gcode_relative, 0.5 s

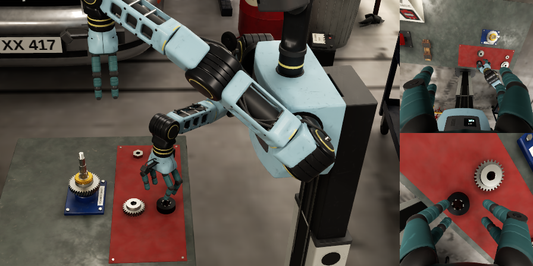R 355 -166 69, 7 6 -100, 70 -71 0, 57, tips 19 -37 131, 19 36 131, -19 37 131, -19 -37 131. L 493 -19 557, 0 0 -100, 0 -100 0, 112, tips 19 66 131, 19 -66 131, -19 -66 131, -19 66 131. Base. Camera 483 1188 1278, -14 -79 -59, -99 16 3

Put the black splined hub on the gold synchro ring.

T1 G91 G1 X-6.4 Y5.1 Z-1.8 A-1.6 B1.5 C-0.3 S57.7
T2 G91 G1 X0.0 Y0.0 Z-0.1
